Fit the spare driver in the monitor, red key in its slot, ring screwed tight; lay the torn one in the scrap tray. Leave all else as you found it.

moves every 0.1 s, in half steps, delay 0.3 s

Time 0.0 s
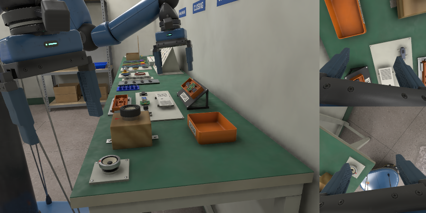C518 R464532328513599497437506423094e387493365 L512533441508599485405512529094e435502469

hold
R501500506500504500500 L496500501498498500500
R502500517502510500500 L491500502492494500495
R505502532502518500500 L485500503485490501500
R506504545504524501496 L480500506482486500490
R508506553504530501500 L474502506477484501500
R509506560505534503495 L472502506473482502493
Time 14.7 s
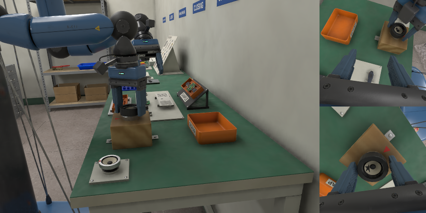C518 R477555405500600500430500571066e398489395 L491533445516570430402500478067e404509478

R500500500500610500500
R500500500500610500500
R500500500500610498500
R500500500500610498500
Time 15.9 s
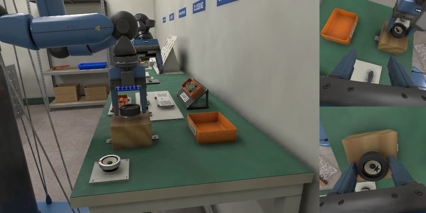C518 R477554405500600500600500495066e398489395 L491533445516570430402500478067e404509478

R500500500500606500500
R498500500500586498500
R500500500500560498500
R500500500500532500500
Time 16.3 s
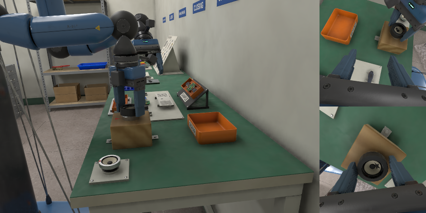C518 R477554405500600500564500423066e398489395 L491533445516570430402500478067e404509478

hold
hold
R500500500500500500476
hold
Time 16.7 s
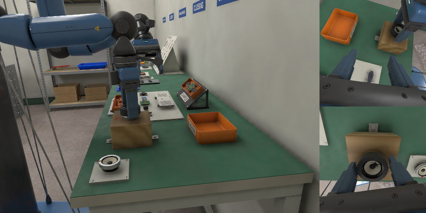C518 R477555405500600500530500405066e398490395 L491533445516570430402500478067e404509478

hold
hold
hold
hold
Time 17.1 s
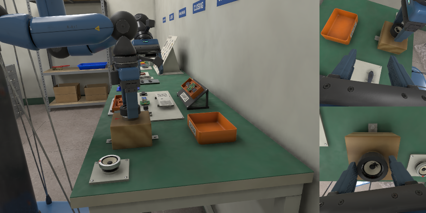C518 R477555405500600500530500405056e398490395 L491533445516570430402500478067e404509478

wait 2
R500498500500468500500
R500498500500434500500
R500498500500410500500
R500498500500398500500
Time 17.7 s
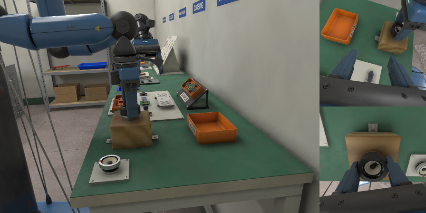C518 R477555405500600500539500408056e398490395 L491533445516570430402500478067e404509478

R500498500500392500500
R500498500500390500500
R500498500500390500500
R500498500500390500500
